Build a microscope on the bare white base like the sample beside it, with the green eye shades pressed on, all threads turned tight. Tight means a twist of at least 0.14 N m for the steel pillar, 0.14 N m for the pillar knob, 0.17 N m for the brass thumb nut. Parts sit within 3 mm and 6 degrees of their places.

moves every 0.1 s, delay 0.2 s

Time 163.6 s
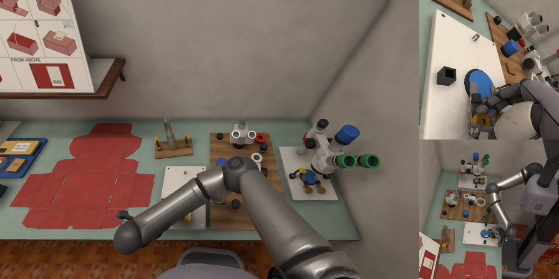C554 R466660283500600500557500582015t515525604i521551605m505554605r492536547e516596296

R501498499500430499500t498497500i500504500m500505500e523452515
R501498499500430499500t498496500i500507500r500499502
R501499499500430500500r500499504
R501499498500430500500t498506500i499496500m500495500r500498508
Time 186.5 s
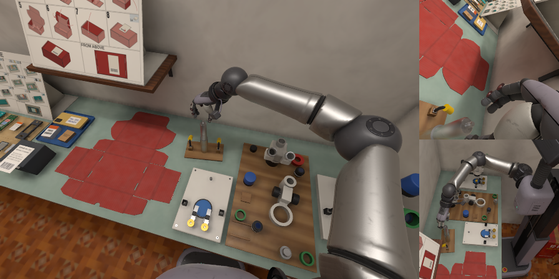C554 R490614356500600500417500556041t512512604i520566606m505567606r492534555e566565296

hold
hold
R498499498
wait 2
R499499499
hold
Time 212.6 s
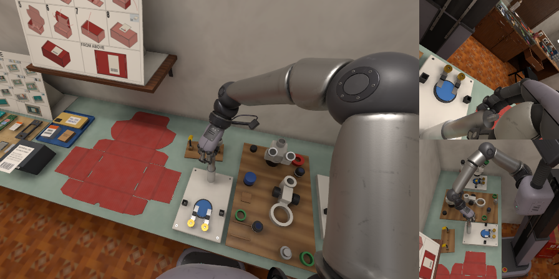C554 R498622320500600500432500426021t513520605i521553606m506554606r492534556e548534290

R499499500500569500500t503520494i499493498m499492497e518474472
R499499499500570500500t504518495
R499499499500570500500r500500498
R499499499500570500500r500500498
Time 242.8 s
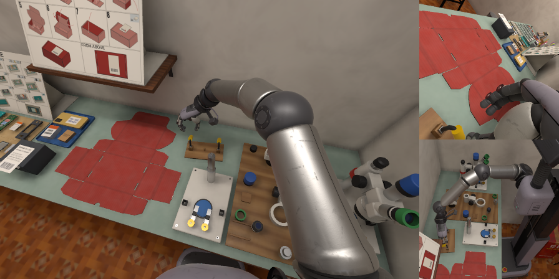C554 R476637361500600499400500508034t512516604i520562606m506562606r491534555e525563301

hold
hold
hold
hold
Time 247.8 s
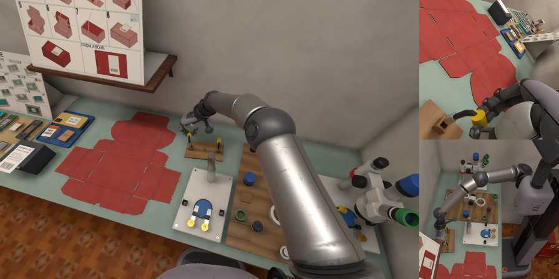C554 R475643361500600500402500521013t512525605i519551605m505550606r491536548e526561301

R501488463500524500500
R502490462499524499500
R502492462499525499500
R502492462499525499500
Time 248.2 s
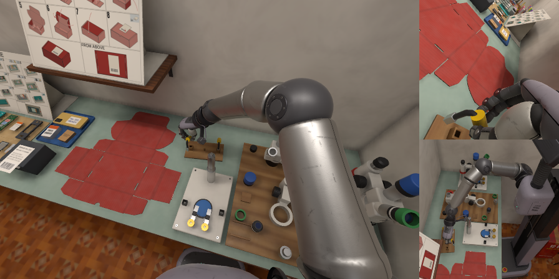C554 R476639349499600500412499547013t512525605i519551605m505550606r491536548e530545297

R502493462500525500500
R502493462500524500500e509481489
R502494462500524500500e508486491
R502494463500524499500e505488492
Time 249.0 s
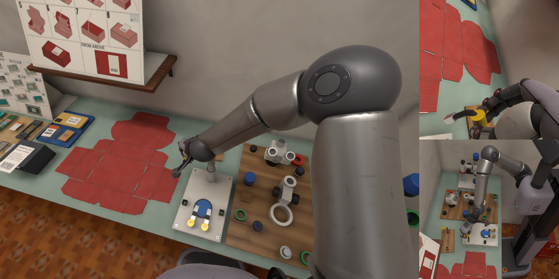C554 R478635324500600500452500588013t512525605i519551605m505550606r491536548e534532290

R502499463500525500500
R502500463500524499500
R502502463500524499500t499508498i500496499
R501505463500524500500
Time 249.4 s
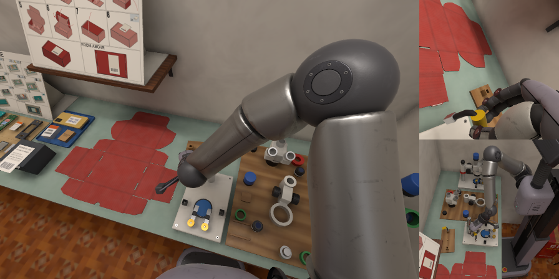C554 R478634312500600500480500598013t512525605i519551605m505550606r491536548e529530288

R501510465500525500500e476512504
R501515469499524500500e482524513
R501518477499521500500e488533518
R500518486500517500500e494534519
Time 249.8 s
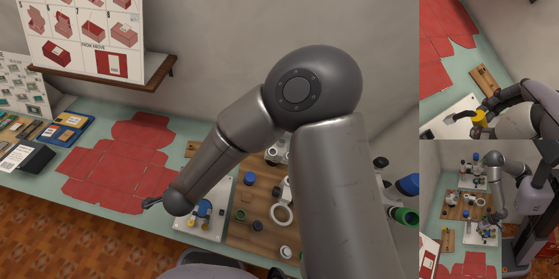C554 R479637300500600500509500600013t512524605i520550606m505550606r491536548e521534289

R500513493e497525513
R500506497500505500500
hold
R500500499
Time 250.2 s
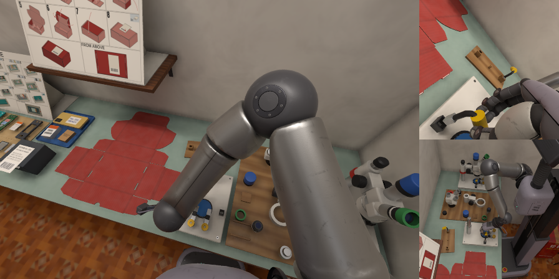C554 R479642296500600500524500597013t512524605i520550606m505550606r491536548e520543294

hold
hold
R499501500500500499500e500504502
R498502501e502508504
R498504501500499499500e503511506
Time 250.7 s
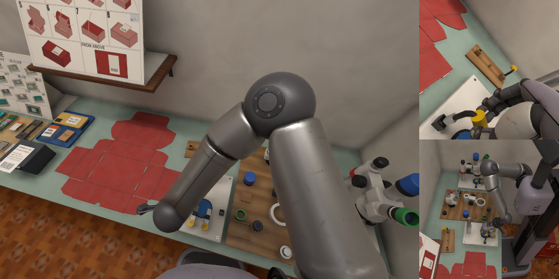C554 R479642296500600500525500597013t512524605i520550606m505550606r491536548e520543294

R499505500e504512507
R500507500
R500509499
R500511499t501509498e498512504
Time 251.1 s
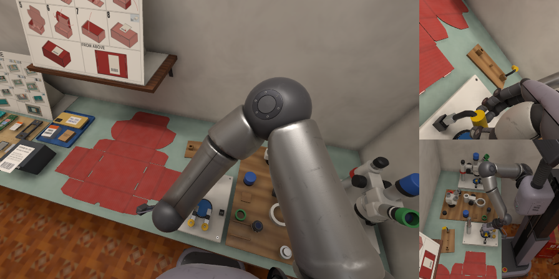C554 R479644296501600500524500597013t512524605i520550606m505550606r491536548e521547296

R500512499e500515505
R500513500e501518506
R500511501e503517506
R500507500
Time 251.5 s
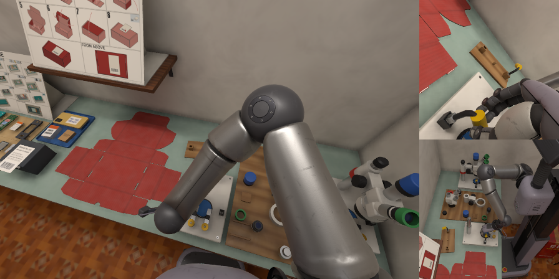C554 R479648296501600500524500597013t512524605i520550606m505550606r491536548e520552298

hold
hold
hold
Rt500504499i500498499m500498499
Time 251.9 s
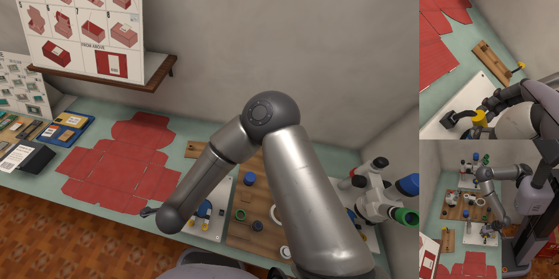C554 R479650297501600500524500597013t512524605i520550606m505550606r491536548e521554299

Rt500499500i500499500m500499500
Rt500498500i500502500m500502500
Rt500498500i500503500m500503500
Rt500497500i500505500m500504500
Rt500493500i500509500m500509500r500499502
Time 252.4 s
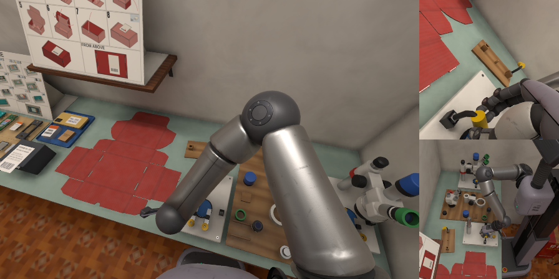C554 R479650296501600500524500597016t512522605i520551606m505551606r491536548e521554299

Rt501496500r500499504
Rr500499505
Rr500499505
hold
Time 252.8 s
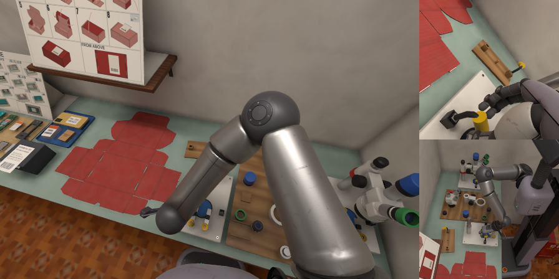C554 R479650296501600500524500597029t512517605i520560605m505560606r491535550e521554299

Rr500500502
R500499500r500500501
R500494500r500500501
R500486500
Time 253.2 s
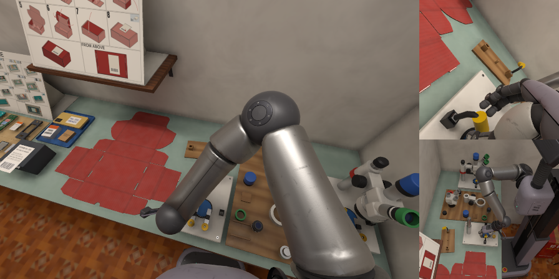C554 R479650296501600500524500597031t512517605i520561605m505561606r491534555e521554299

R499476500501497500500t500499500i500502500m500502500
R499467502502491500500
R498462507503485500500
R498460513503481500500t500499500
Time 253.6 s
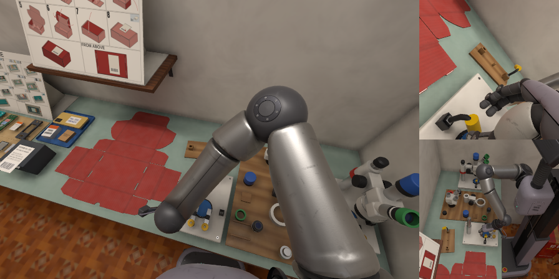C554 R479643297501600501520499598032t512517605i520562606m505562606r491534555e524549298

R497463521504478500500
R498468529504477500500
R499474536504477500500
R502481540504477501500
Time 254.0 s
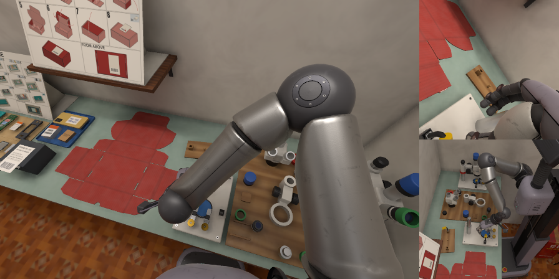C554 R478631303500600505496495600034t512516605i520563606m505563606r491534555e534539294

R504486543504477501500e539497495
R507491543504477502500
R510495544504477502500
R513499543504477502500
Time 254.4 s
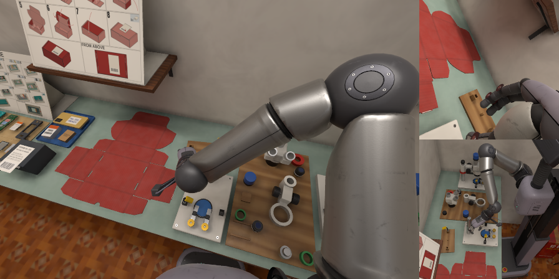C554 R479625317497600509470491595034t512516605i520563606m505563606r491534555e547537292

R515501543504477502500
R517504541504477503500
R520506540503477503500
R523508538503477503500
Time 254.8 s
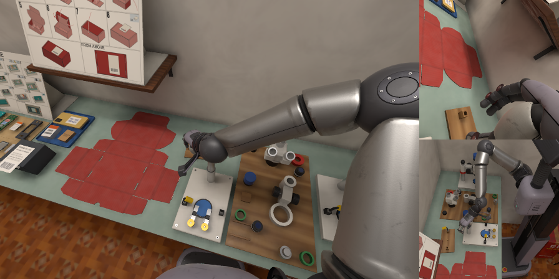C554 R483625332492599512446486583034t512516605i520563606m505563606r491534555e557539291

R525509537503477503500
R526511535503477503500
R528514533502477504500
R529516530502477504500
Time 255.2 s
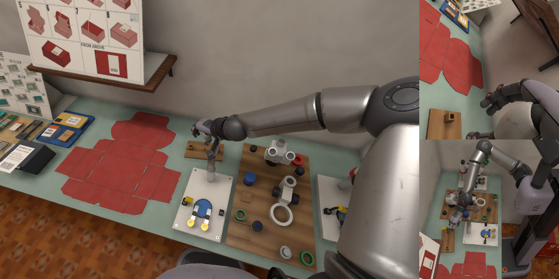C554 R491629346485598512426481564034t512516605i520563606m505563606r491534555e562544292

R530519527502477504500
R530523524502476504500e500535512
R526525519501478503500e496536512
R518525512501481503500e493534511
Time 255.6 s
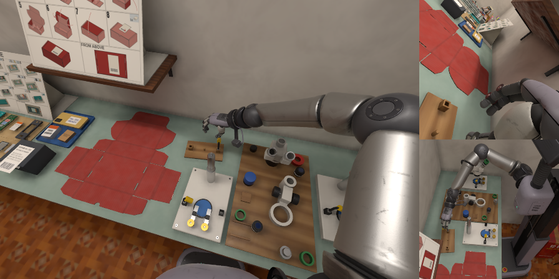C554 R501635356477597509412476541034t512516605i520563606m505563606r491534555e564554295

R510520506501487502500
R504512502
hold
hold
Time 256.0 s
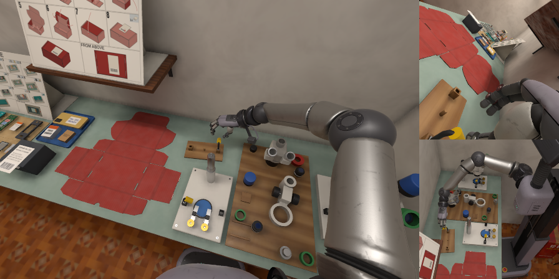C554 R506643359473596505407473525034t512516605i520563606m505563606r491534555e562564298

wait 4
R498499499
hold
hold
R499513501500501500500
R499526502500502500500
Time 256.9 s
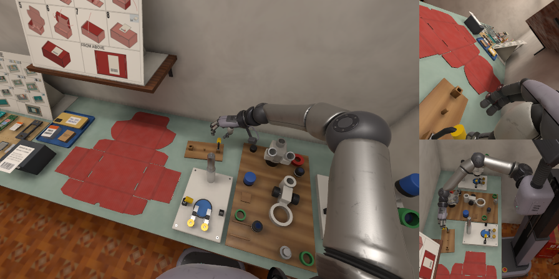C554 R506643359473596505407473525034t512516605i520563606m505563606r491534555e562564298

R499531502
R499525501
R499514500500501500500
R499506499
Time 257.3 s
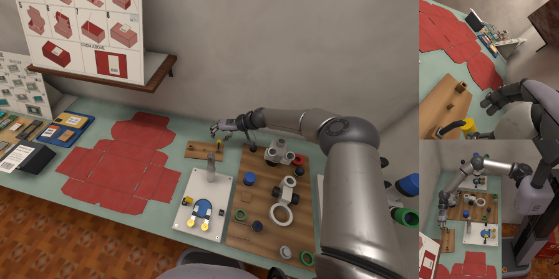C554 R506651360473596505407473526034t512516605i520563606m505563606r491534555e561571299

hold
Rt500505500i500495500m500495500
Rt500506500i500494500m500494500
Rt500506500i500494500m500494500
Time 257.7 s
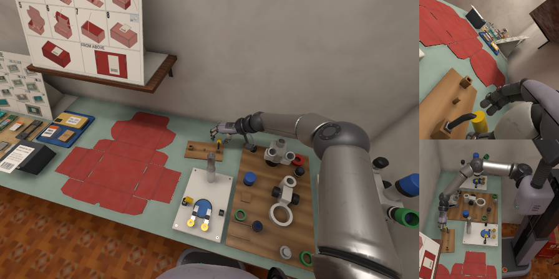C554 R506653360473596505408473527033t512516605i520562606m505563606r491534555e561573299

Rt500505500i500494500m500494500
Rt500505500i500494500m500494500
Rt500505500i500494500m500494500
Rt500500499i500494500m500494500
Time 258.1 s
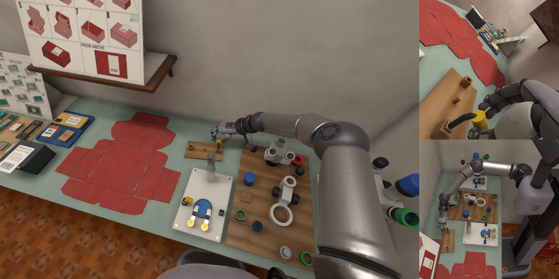C554 R506653360473596505408473527019t512523605i520555606m505555606r491534555e561573299

Rm500498499
Rt501507498i499498499m500498498
Rt501513497i499498498m500497498r500500498
hold
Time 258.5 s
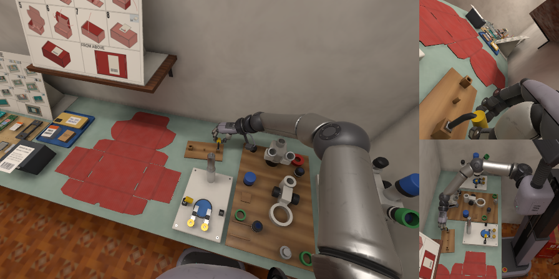C554 R506653360473596505408473527015t512522604i520550606m505550606r491534555e561573299

Rt501510498i499496499r500500497
hold
R499499499i499495499r500500498
Rr500500498
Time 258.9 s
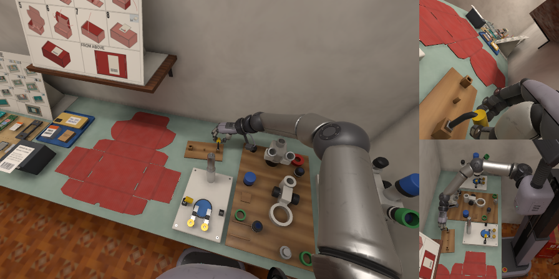C554 R506653360473596505408473527013t512525605i520551606m505551606r491534552e561573299

hold
Rr500500498
R499496499
R499489499r500501498
R499487499
R499489499
hold
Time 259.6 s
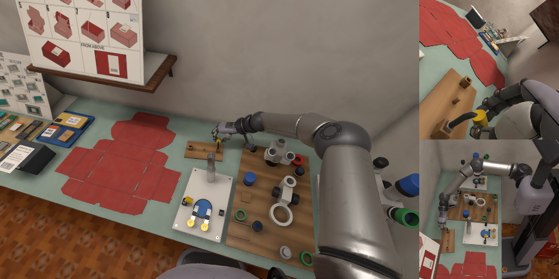C554 R506652360473596505408473527013t512525605i520551606m505551606r491534549e561571299

Rr500501499
R499499499
hold
R499497499
R500488499500499500500
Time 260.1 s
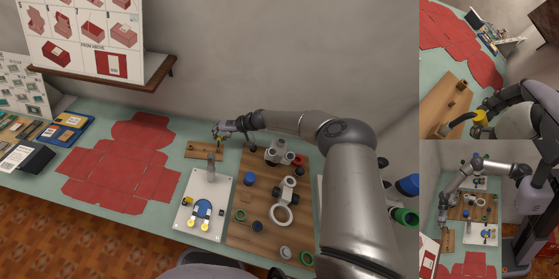C554 R506650360473596505408473527013t512525605i520551606m505551606r491536548e561570299

R501477498500497500500
R509469492500491500500
R517467484500486500500
R526469475500481500500
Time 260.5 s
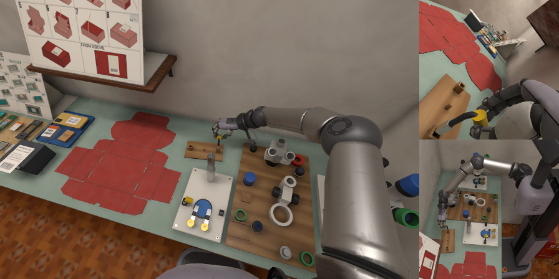C554 R507644359473596504407473523013t512526605i520551606m505551606r491536548e562566298

R531472468500479500500
R532475463500477500500
R530478458500476500500
R526480454499476500500
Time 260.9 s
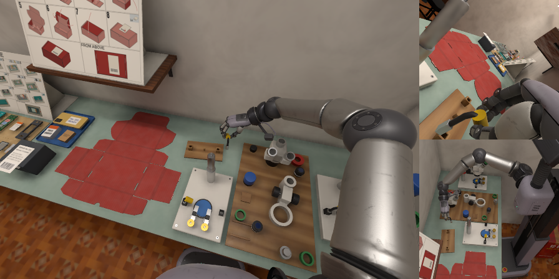C554 R517634350473596499404473501013t512525605i520551606m505551606r491536548e569559294

R522482451499476500500
R516484449499476499500
R510486447500476500500
R502488445500476500500e508479484
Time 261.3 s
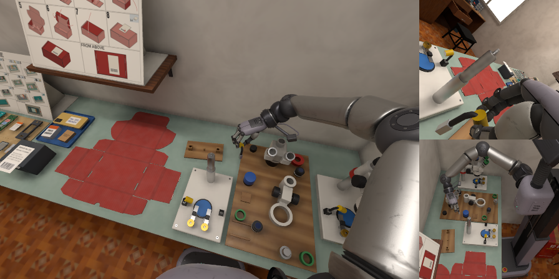C554 R525628334474596491407473475013t512525605i520551606m505551606r491536548e575552288

R494490444500476500500
R485494445499476499500
R478497448499477499500
R472502451499477500500
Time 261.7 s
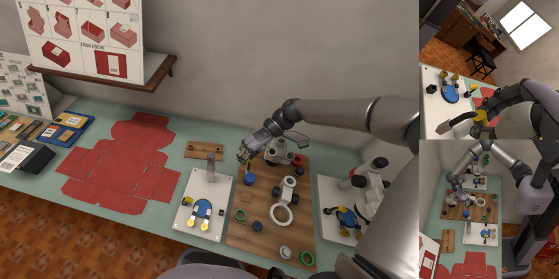C554 R525625318477596485416473453013t512526605i520551606m505551606r491536548e577547284

R467506455500477500500
R464512459500476500500
R461518463500476500500
R463527469500477500500
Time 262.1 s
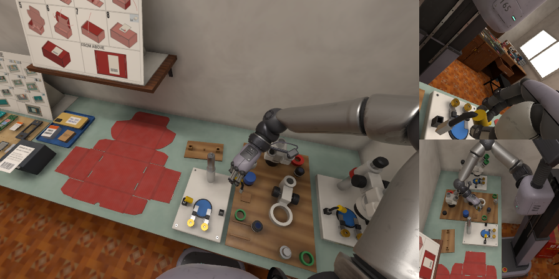C554 R515627300483596479434473430013t512526605i520551606m505551606r491536548e572543286

R466533475500478500500
R476534483500481500500
R484530491500485501500
R493520496500491501500
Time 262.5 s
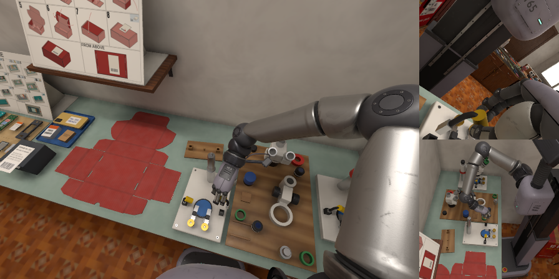C554 R504637290490596475455473415013t512526605i520551606m505551606r491536548e560549295

R497510498
Rt500508498
hold
hold
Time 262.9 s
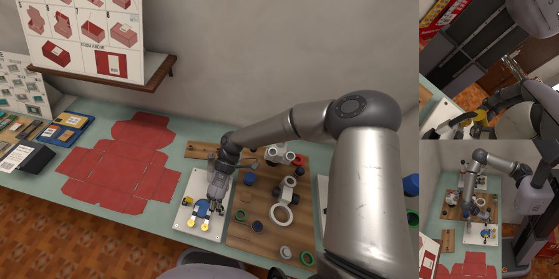C554 R503642289491596474462473412013t512525605i520551606m505551606r491536548e556553297

hold
hold
hold
R500500500
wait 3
R500500500501500502500
R500502500502500503500
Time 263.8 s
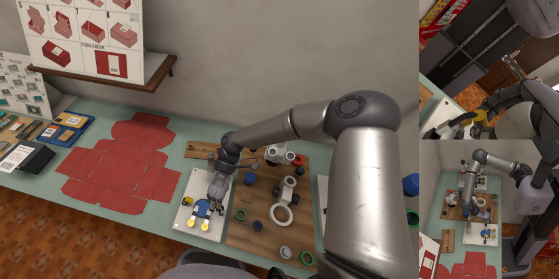C554 R503642289491596474462473412013t512525605i520551606m505551606r491536548e556553297

R500503500502500503500
R500505499
R500506499
R499508499
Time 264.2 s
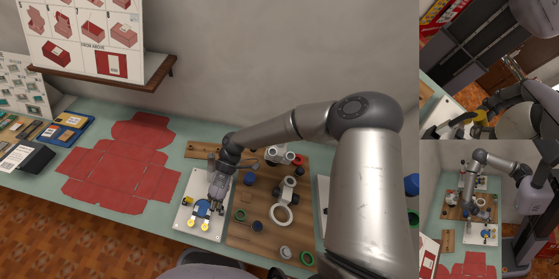C554 R503643290488596476463473411013t512525605i520551606m505551606r491536548e557554297

R499511500
R499513500
R499513500
R500511499
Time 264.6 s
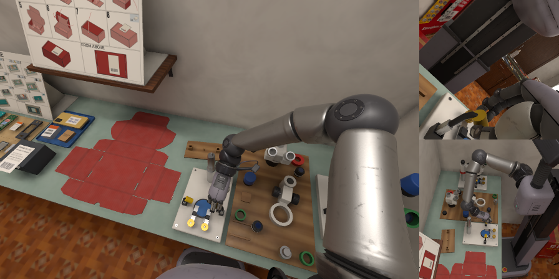C554 R503646290488596476463473411013t512525605i520551606m505551606r491536548e557556298

R500507499
hold
hold
hold
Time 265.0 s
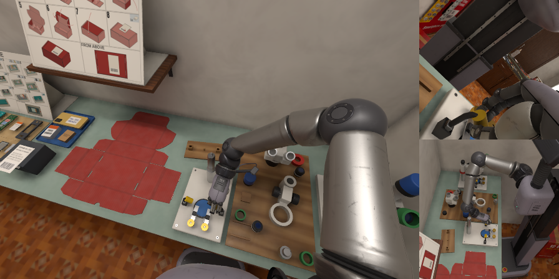C554 R503650290488596476463473411013t512525605i520551606m505551606r491536548e556558299

Rt500504499i500498499m500498499
Rt501500500i500500501m500499500
R499499500t500498500i500502500m500502500
Rt500497500i500503500m500503500
Rt500496500i500504499m500504500
Rt500493500i500509500m500508500r500499502
Rt500495500i500507500r500499504
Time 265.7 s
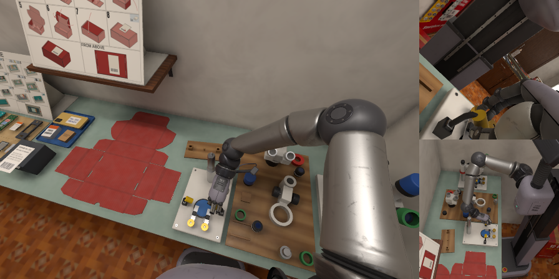C554 R503650290488596476463473411019t512522605i520554606m505554606r491536548e556558299

Rr500499505
Rr500499505
Rt501500500r500499504
hold
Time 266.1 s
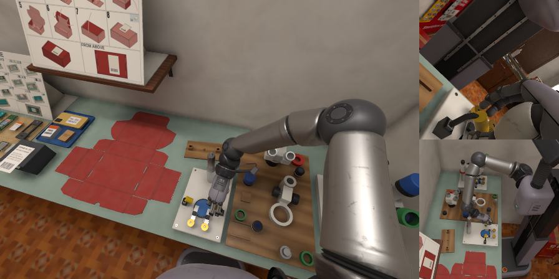C554 R503650290488596476463473411031t512518605i520561606m505561606r492534553e556558299

R500499499
R500495499e499494499
R499487499
R499477499
R499468499
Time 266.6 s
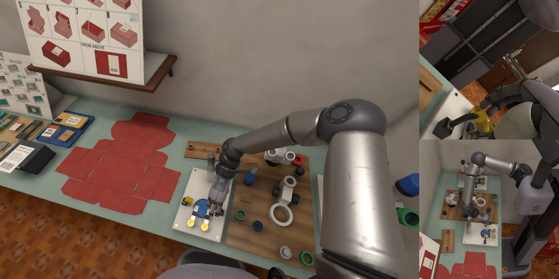C554 R503649290488596476463473411031t513518605i520561606m505561606r492534555e556557299

R499465500
R499467499
R499475499
hold
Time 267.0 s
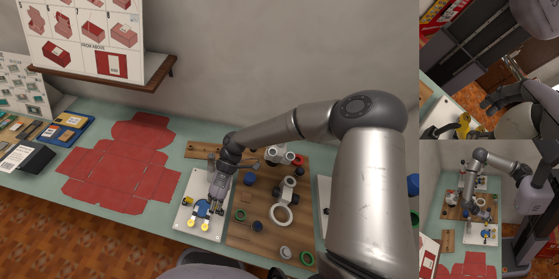C554 R503639290488596476463473411031t513518605i520561606m505561606r492534555e558549296

hold
hold
R499499500
hold
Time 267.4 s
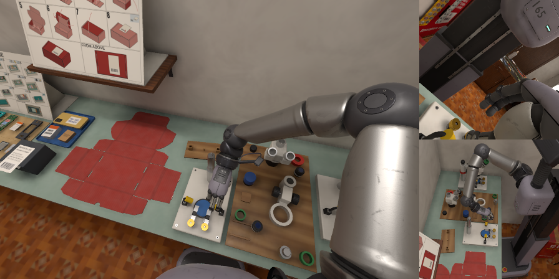C554 R503634290488596476463473411031t513518605i520561606m505561606r492534555e559547294

B500500499
B499503492
B497507480
B494512465
B492517452
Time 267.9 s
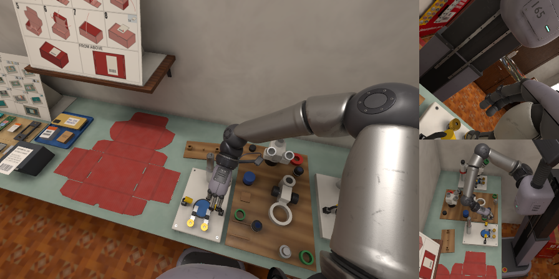C554 R503634290488596476463473411031t513518605i520561606m505561606r492534555e558547294

B491521441
B490524433
B490525429
B489526427
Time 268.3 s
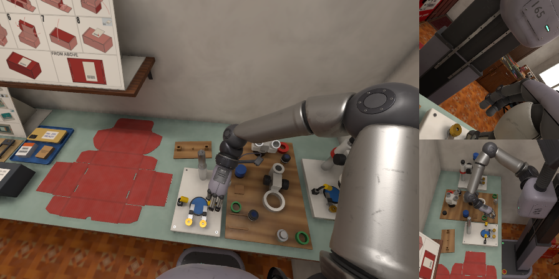C554 R503634290488596476463473411031t513518605i520561606m505561606r492534555e559547295

B490525429
B490523434
B491520441
B493517451
